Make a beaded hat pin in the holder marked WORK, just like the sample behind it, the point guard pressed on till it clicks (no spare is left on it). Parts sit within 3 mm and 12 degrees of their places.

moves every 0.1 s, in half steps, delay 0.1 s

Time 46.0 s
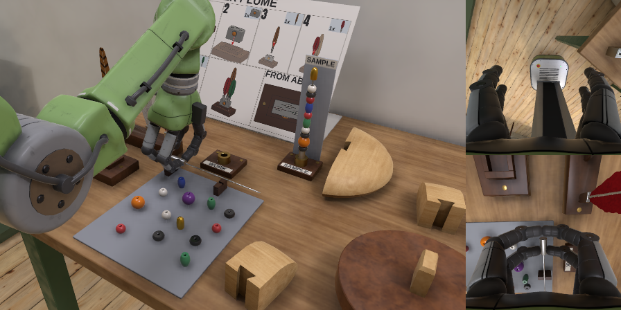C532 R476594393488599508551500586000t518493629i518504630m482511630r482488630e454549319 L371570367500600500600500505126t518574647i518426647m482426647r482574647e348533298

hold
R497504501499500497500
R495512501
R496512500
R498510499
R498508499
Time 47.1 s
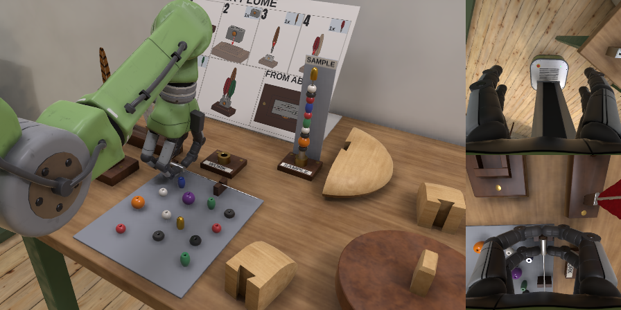C532 R476598394489599507551500586002t518490630i518507629m482513630r482487630e453550319 L371570367500600500600500505126t518574647i518426647m482426647r482574647e348533298

Rr500495501e498490499
Rm500503500
Ri500502500r500499500
R498498499i500501500
hold
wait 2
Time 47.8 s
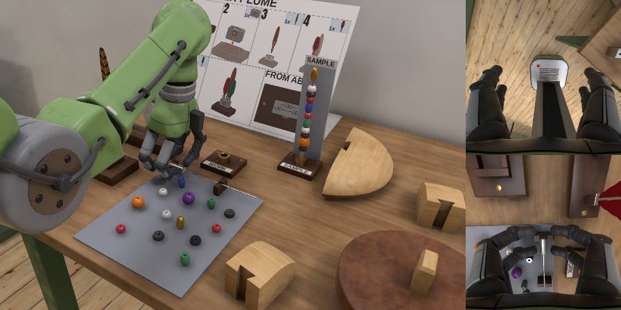C532 R476598394489599506551500586020t518482630i518518631m482519630r482482631e453549319 L371570367500600500600500505126t518574647i518426647m482426647r482574647e348533298

R499482497
R502462497
R509448492502500501500
R521446484502500504500
R531460479501500505500
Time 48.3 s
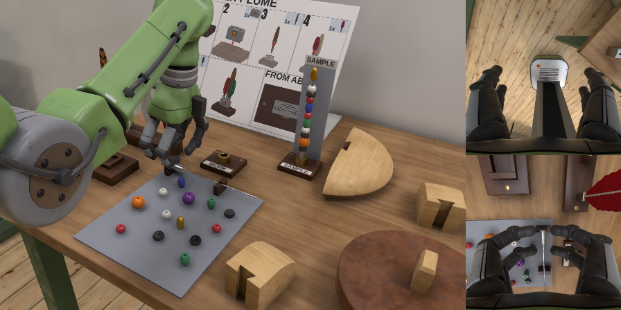C532 R477591393489599507551499586020t518482630i518518631m482519630r482482631e454548320 L371570367500600500600500505126t518574647i518426647m482426647r482574647e348533298

R534474478501500505500
R527486481502500504500
R517490487
hold
R501498498
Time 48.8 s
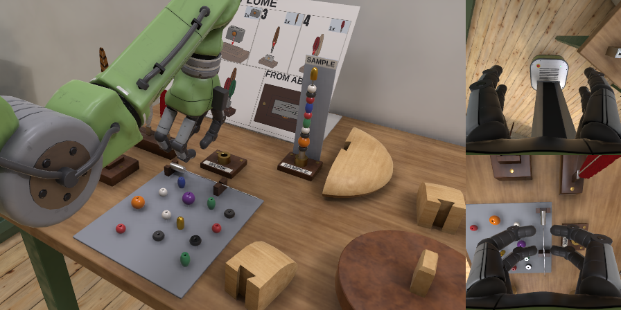C532 R484585388485598510551499586020t518482630i518518631m482519630r482482631e457546318 L371570367500600500600500505126t518574647i518426647m482426647r482574647e348533298

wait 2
Rt500499501m500500501
Rt500493506i500506506m500506506r500494506
Rt500478515i500523516m500523516r500477516
Rt500459517i500543517m500542517r500457517
Rt500454510i500549510m500548510r500452510
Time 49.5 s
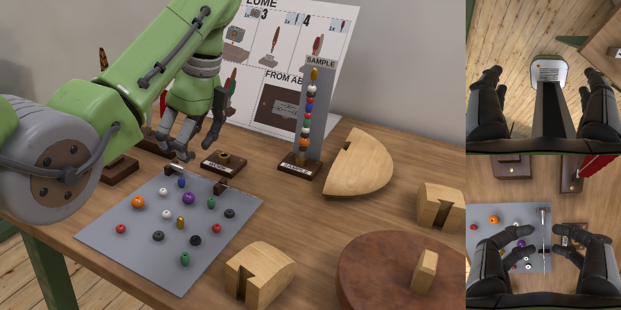C532 R484585388486599509551500586034t518475637i518524637m482525637r482475637e457546319 L371570367500600500600500505126t518574647i518426647m482426647r482574647e348533298

Rt500466502i500535501
Rt500482498m500518498r500482498
Ri500506498r500494498
hold
R499498497502496501500t500504500i500498500m500497500r500502500
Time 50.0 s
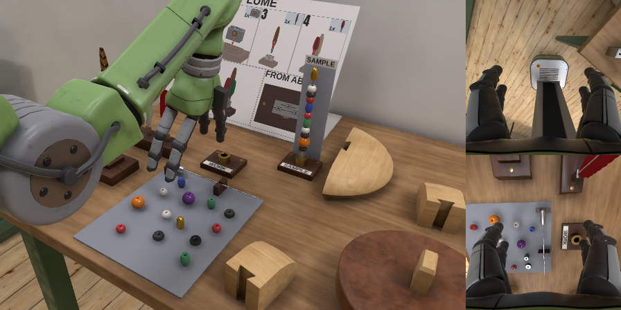C532 R484585388486599509551500586126t518427647i518573647m482574647r482427647e457546319 L371570367500600500600500505126t518574647i518426647m482426647r482574647e348533298

R499498497503480499500t500506500i500495500m500495500r500505500
R499498497506460497500t500508500i500493500m500493500r500507500
R497498498510438494500t500510499i500489499m500490499r500511499
R497500498512418491500t500509500i500489500m500489500r500511500
R499498497515404490500t500507500i500489500m500489500r500511500
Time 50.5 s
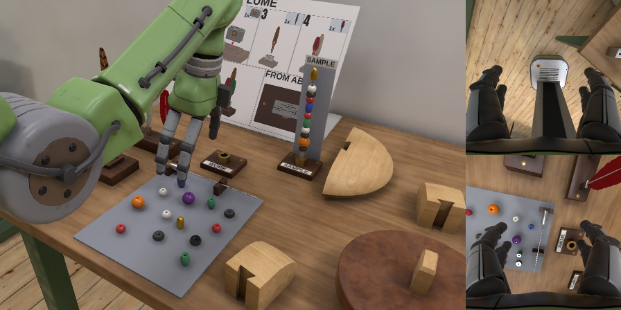C532 R484585388485598509525495597114t518435647i518566647m482566647r482435647e457545318 L371570367500600500600500505126t518574647i518426647m482426647r482574647e348533298

R499498497515398490500t500505500i500488500m500489500r500512500
R499498497515396490500t500505500i500488500m500489500r500511500
R498498499515394490500t500506500i500488500m500489500r500511500
R498500499517394491500t500507500i500488500m500489500r500512500
R498500499518394489500t500508500i500488500m500489500r500512500
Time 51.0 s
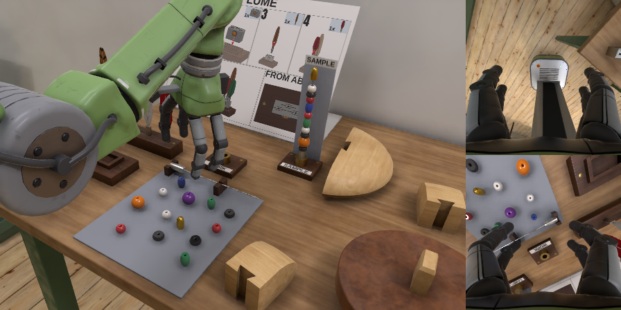C532 R484585388485598509436484575086t518445647i518548647m482549647r482452647e456542318 L371570367500600500600500505126t518574647i518426647m482426647r482574647e348533298

R499498497518394489500t500508500i500488500m500489500r500512500
R499498497515394490500t500509500i500488500m500488500r500512500
R499498497515396490500t500509500i500488500m500488500r500512500
R497498498517396491500t500509500i500488500m500488500r500512500
R498498499517400491500t500511500i500488500m500487500r500513500
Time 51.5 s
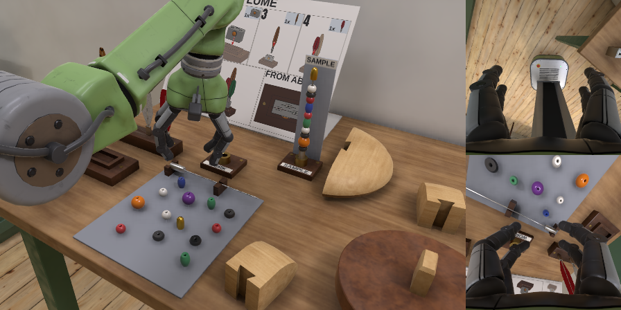C532 R484585388485598509402486485056t518458647i518531647m482533647r482469647e456539317 L371570367500600500600500505126t518574647i518426647m482426647r482574647e348533298

R499498497515408490500t500512500i500489500m500487500r500511500
R499498497512424491500t500513500i500494500m500494500r500506500
R499498497508442493500t500513500i500496500m500494500r500504500
R499498497506462497500t500502499i500497499m500496499r500504499
R498498499504478498500t500504498i500492497m500490497r500509497
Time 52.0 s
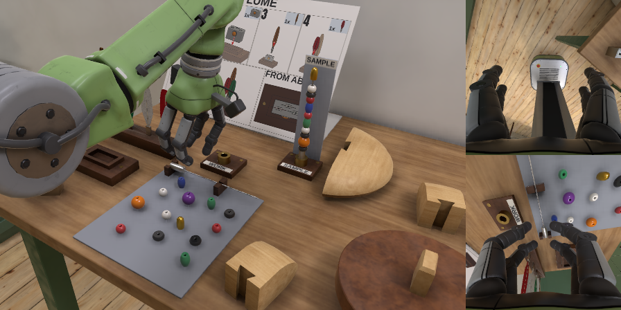C532 R484585388485598509440498420026t518476647i518518647m482519647r482482647e456537317 L371570367500600500600500505126t518574647i518426647m482426647r482574647e348533298

R498498499501490498500t500505500i500499500m500499500r500501500
Rt500505499i500497499m500497499r500503499
Rt500506499i500494498m500494498r500505498
Rt500502501i500503501m500503501r500497501
Rt500501501m500504501
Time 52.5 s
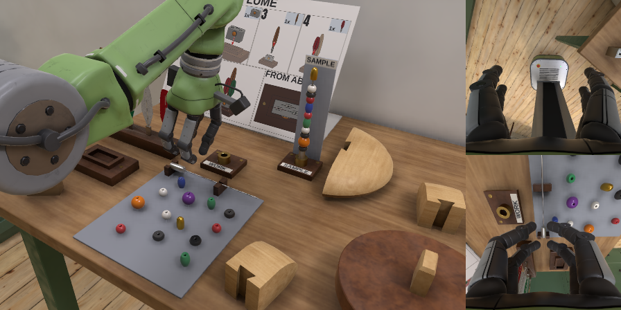C532 R484585388485599509449500414014t518483646i518512645m482512645r482488645e456536317 L371570367500600500600500505126t518574647i518426647m482426647r482574647e348533298

R497500501 B500500499
R494500506500498500500 B499501497
R492498509 B498501494
R489496515502496501500 B497502492
R486496520503496499500 B496502490
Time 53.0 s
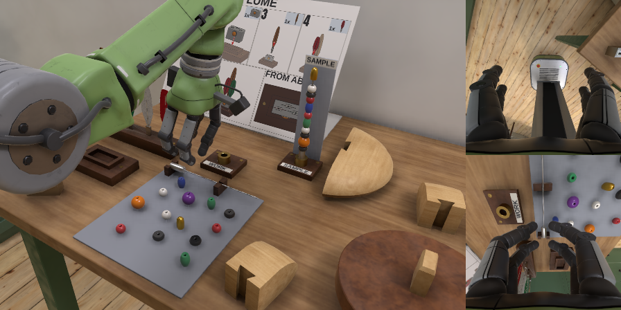C532 R484585389485599509449500414017t518484647i518516647m482516646r482484647e456536317 L372570367500600500600500504126t518574647i518426647m482426647r482574647e348533298

R483498522501494498500 B495503487
R481498526500494500500 B494504485
R479498532500494500500 B493504484
R475496536502494501500 B493504482
R475498536502492501500 B493504480
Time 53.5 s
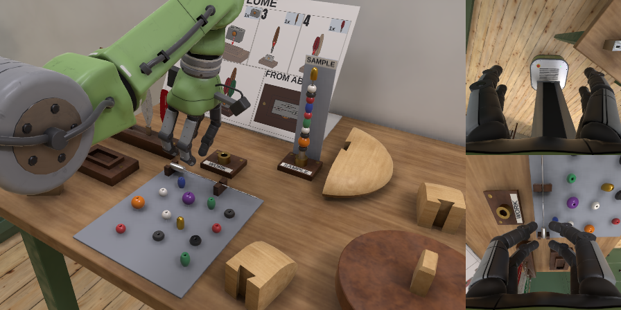C532 R484585389485599509449500414017t518484647i518516647m482516646r482484647e457535316 L375570365500600500600500500126t518574647i518426647m482426647r482574647e347533297

R474498538500492500500 B492505479
R473498542500492500500 B491505478
R470498543503490499500 B491505477
R468498544503490499500 B491506477
R469496545500492500500 B491506477
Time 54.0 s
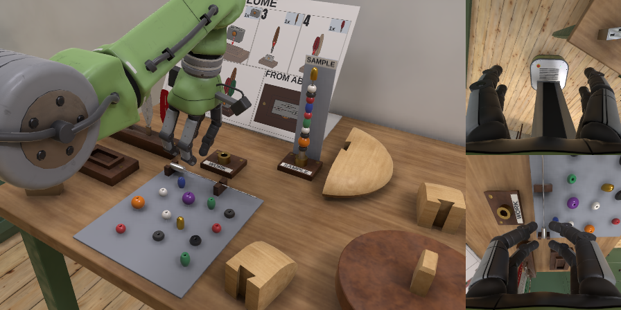C532 R484585389485598509450500414017t518484647i518516647m482516646r482484647e459534315 L380570362500600500600500491126t518574647i518426647m482426647r482574647e347533297

R469498545500492500500 B491506476
R468498546502490501500 B491505476
R469498545503490499500 B491505477
R473496542501492498500 B492505478
R473498540500492500500 B492505478
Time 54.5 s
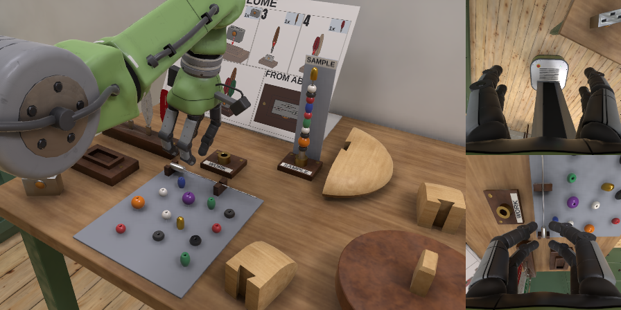C532 R484585389485598509450500414017t518484647i518516647m482516646r482484647e460531314 L385570358500600500598500483126t518574647i518426647m482426647r482574647e346533296

R473498540502492501500 B492505479
R475498536503492499500 B492505481
R478496534503494499500 B493504482
R480496530500494500500 B494504484
R482498527500494500500 B495503486
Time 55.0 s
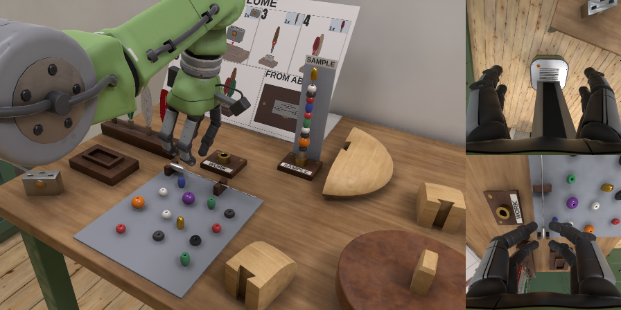C532 R484585388485598509449500414017t518484647i518516647m482516646r482484647e460527313 L389570354500600500597500475126t518574647i518426647m482426647r482574647e346533295

R484498523 B495503488
R487500518503496499500 B496502490
R489498512 B497502492
R492496507500498500500 B498501495
R495498504 B499501497
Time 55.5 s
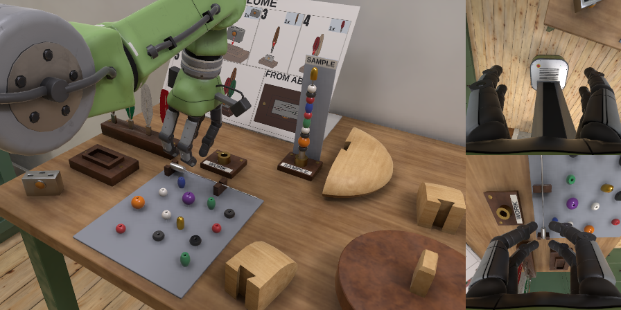C532 R484585388485598509449501414017t518484647i518516647m482516646r482484647e460525312 L391570352500600500596500471126t518574647i518426647m482426647r482574647e346533295

hold
hold
hold
hold
hold
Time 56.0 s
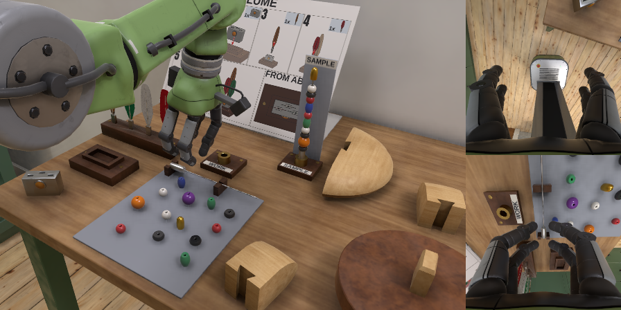C532 R484585388485598509449500414017t518484647i518516647m482516646r482484647e460524313 L391570352500600500596500471126t518574647i518426647m482426647r482574647e345533295

R498510496
R497524498
R498532499
R500534500
R498530499
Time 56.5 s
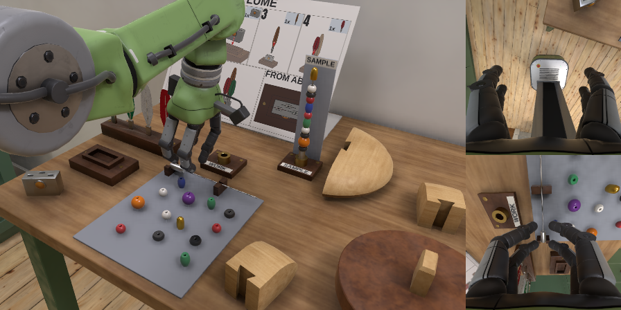C532 R484589388485598509449500414017t518484647i518516647m482516646r482484647e460525313 L391570351500600500596500471126t518574647i518426647m482426647r482574647e345533295

R498524496500498500500
R498516496
R499508497
R498504499
hold
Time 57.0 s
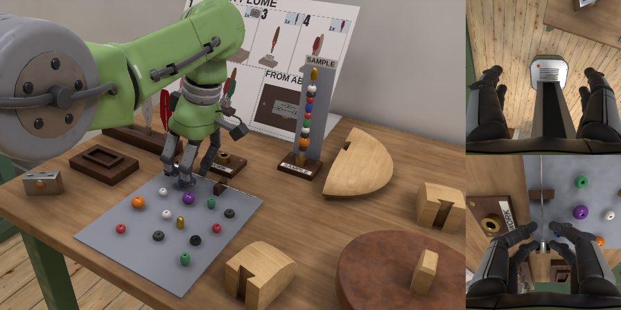C532 R484595388485598508450500414017t518484647i518516647m482516646r482484647e460526313 L391570351500600500596500471126t518574647i518426647m482426647r482574647e345533295

hold
Rt500503500i500497500m500498500r500503500
R499498497t500505500i500495500m500495500r500505500
Rt500505500i500495500r500505500
Rt500505500i500495500m500495500r500506500
Rt500505500i500495500m500495500r500501500
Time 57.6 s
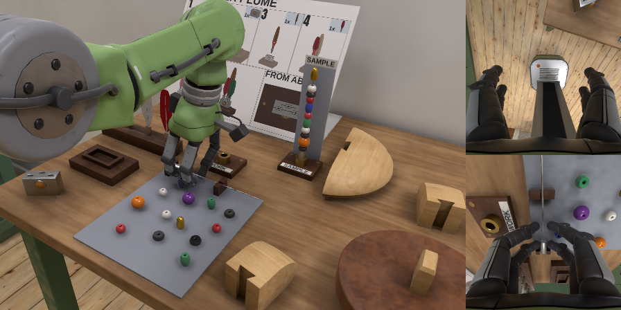C532 R484596388485598509450500414009t518488647i518513647m482513647r482487647e460527313 L391570352500600500596500471126t518574647i518426647m482426647r482574647e345533295

Rt500505500i500495500m500500499
Rt500505500i500495500m500500499r500500499
Rt500502499i500497498m500495498r500507497
Rt500511494i500484491m500480492r500521491
Rt500520488i500471482m500468483r500533482
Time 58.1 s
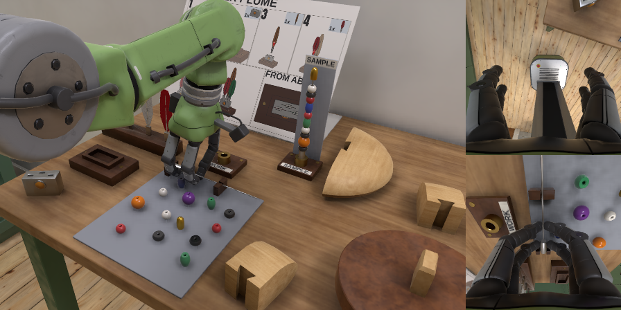C532 R484596388485598509450500414000t518493647i518508647m482513646r482487647e460527313 L391570351500600500596500471126t518574647i518426647m482426647r482574647e345533295

Rt500523485i500468478m500462476r500538475
Rr500537476
hold
Rm500464477
hold
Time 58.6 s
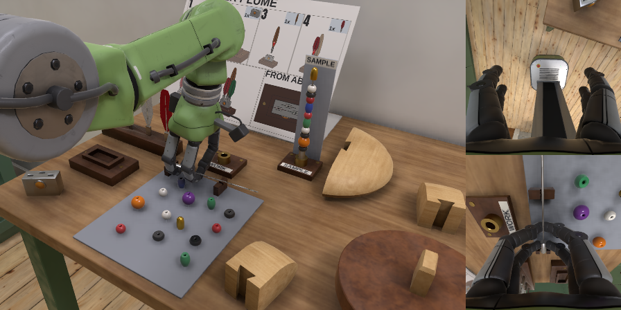C532 R484596388485598509450500414000t518496645i518504644m482510646r482489646e460527313 L391570351500600500596500471126t518574647i518426647m482426647r482574647e345533295

R499496497
R498478499497500494500
R497460501495498488500
R498452503493492480500
R499454506490488473500
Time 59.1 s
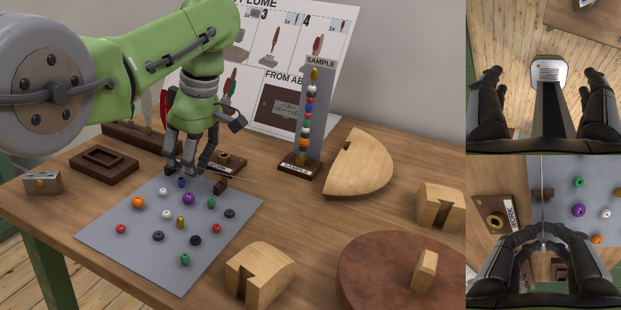C532 R484593388488599507450500414000t518495645i518504645m482510646r482489646e459526314 L392570352500600500596500471126t518574647i518426647m482426647r482574647e345533295

R502460508490484469500
R504470509490482469500
R504478509492480470500
R507480508492480470500
R508482507492480470500
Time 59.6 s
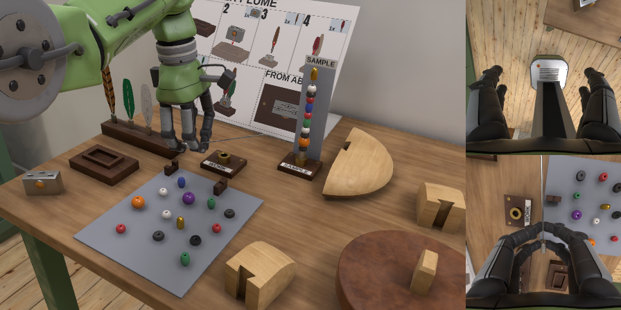C532 R486583391515599499464505407000t518495645i518504645m482510646r482489646e453522317 L391570352500600500596500471126t518574647i518426647m482426647r482574647e345533295

R507484508492480470500
R505486507494480471500
R505488507494480471500
R507490508496478470500
R508490507496478470500
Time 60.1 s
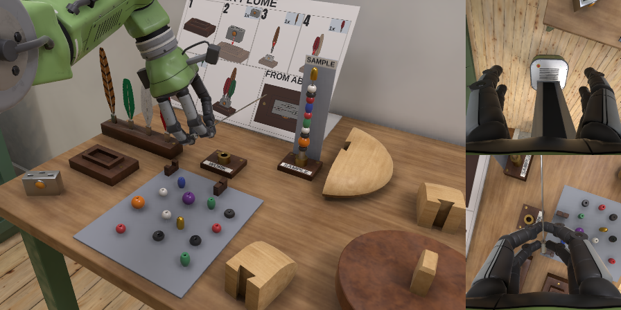C532 R489579393542591498484505401000t518495645i518504645m482510646r482489646e447521319 L391570352500600500596500471126t518574647i518426647m482426647r482574647e345533295

R509490505496478470500
R506494506498478471500
R506496506501478470500
R507496504503478471500
R510498503503478471500
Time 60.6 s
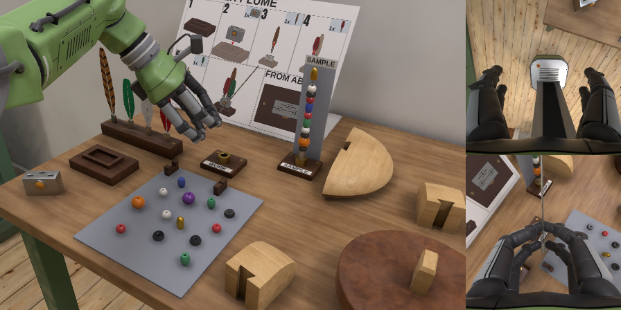C532 R492577396564577507506504400000t518495645i518504645m482510646r482489646e442527315 L391570352500600500596500471126t518574647i518426647m482426647r482574647e345533295

R509498505504476472500
R507500504506474473500
R508502502506474473500
R510506503508476474500
R510506503508476474500
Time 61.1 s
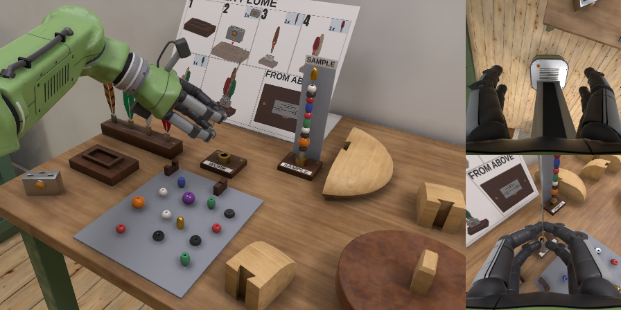C532 R495576398577558526529504404000t518495645i518504645m482510646r482489646e439535305 L391570352500600500596500471126t518574647i518426647m482426647r482574647e345533295

R511508502510474475500
R511510502510474475500
R511514502510476475500
R511518502510478475500
R508520502508484482500
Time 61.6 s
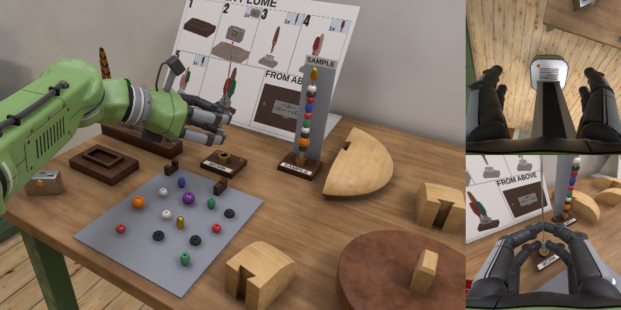C532 R498578400580537547551501414000t518495645i518504645m482510646r482489646e439543295 L391570351500600500596500471126t518574647i518426647m482426647r482574647e345533295

R506516501506490490500
R504508500
R501504498501498498500
hold
hold
